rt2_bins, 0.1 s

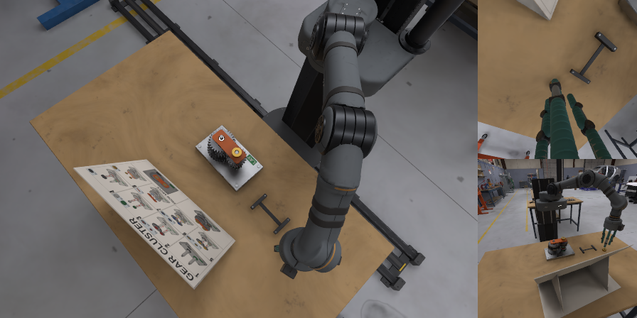R 578 351 74, -1 -1 -100, -25 -97 1, 44. Base. Camera 721 246 953, -24 -22 -94, -74 67 3

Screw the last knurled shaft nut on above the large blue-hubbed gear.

0 129 128 127 128 128 128 167 128 128 128
